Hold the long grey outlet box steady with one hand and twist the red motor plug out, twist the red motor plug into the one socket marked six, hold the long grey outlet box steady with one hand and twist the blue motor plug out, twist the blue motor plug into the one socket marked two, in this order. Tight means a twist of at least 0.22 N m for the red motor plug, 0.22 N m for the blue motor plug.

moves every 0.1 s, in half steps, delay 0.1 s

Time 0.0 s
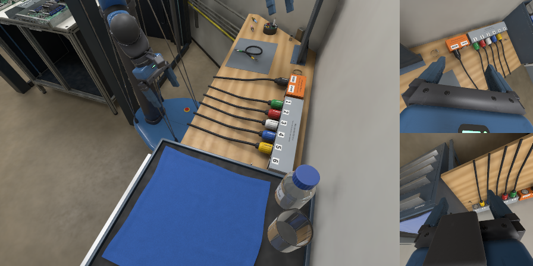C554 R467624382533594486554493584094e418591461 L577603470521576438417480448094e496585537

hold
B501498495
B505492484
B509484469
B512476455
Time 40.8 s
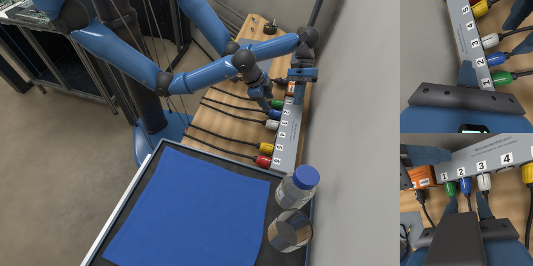C554 R558650396551586502465523409045e459636410 L586649394492577437438546564000e530640465

R495494497
hold
R500500500
hold
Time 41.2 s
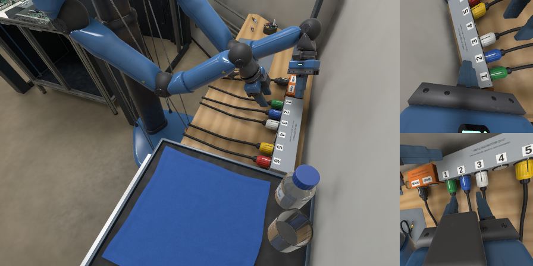C554 R557648395550586502464523409045e459636410 L587647395491577437438545564000e530640465

hold
R498500501 L498500501
R496498501 L498500501
R494496502
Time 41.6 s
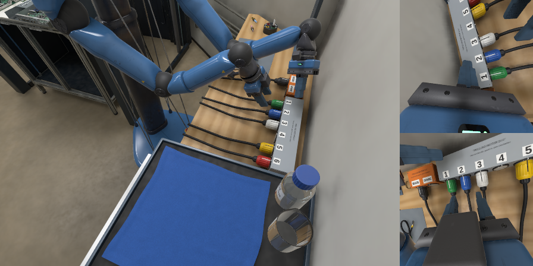C554 R557648395550586502464523409045e459636410 L587647395491577437438545564000e530640466

R495498504
hold
hold
hold
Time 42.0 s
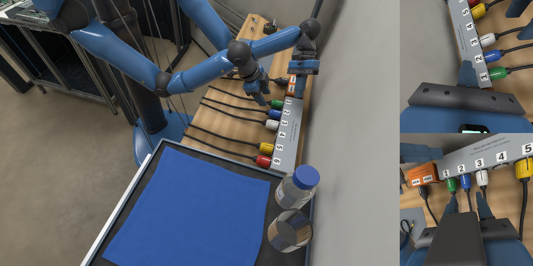C554 R556647396550586502464523409045e459636410 L587647395491577437438545564000e530640466

hold
hold
hold
hold
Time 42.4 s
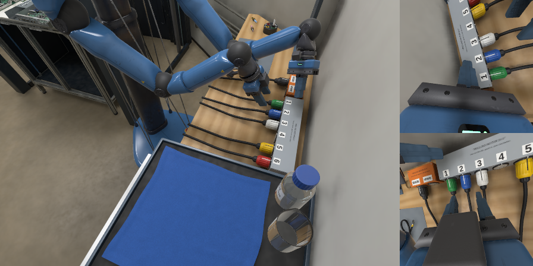C554 R556647396550586502464523409045e459636410 L587647395491577437438545564000e530640466

hold
hold
hold
hold
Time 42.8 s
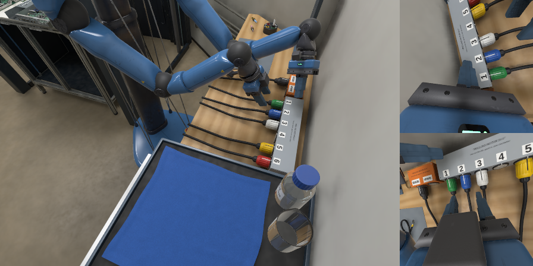C554 R556647396550586502464523409045e459636410 L587647395491577437438545564000e530640466

done
